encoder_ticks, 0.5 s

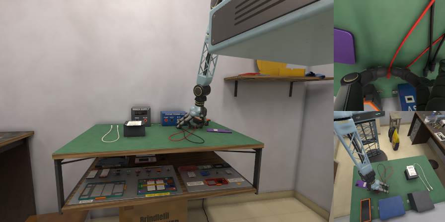R joints 15 65 3 94 -33 2 -48, 806 -161 827, 32 -5 -95, 37 93 7, 4, tips 0 -15 158, 30 125 156, 0 12 161, -30 122 160. Torso joints 696. Camera -81 423 1076, 92 -38 -12, -38 -92 1
2217,2792,2083,3119,1669,2073,1497,4,0,-15,158,30,125,156,0,12,161,-30,122,160,696

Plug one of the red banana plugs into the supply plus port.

2213,2794,2079,3116,1670,2075,1499,0,0,-13,156,30,112,167,0,7,158,-30,112,167,695
